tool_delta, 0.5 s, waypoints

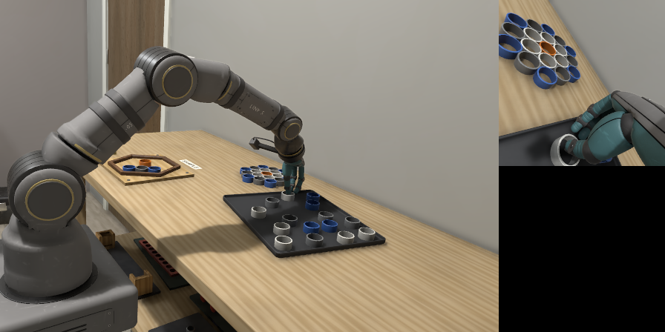R 140 349 998, 0 100 0, 54 0 84, 11, tips 12 28 104, 18 51 106, 3 51 105. Base. Camera 374, 3 28 96, 100 -10 0

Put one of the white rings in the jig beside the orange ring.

R500500503500500500490t500509500i500490500m500491500 B500500500
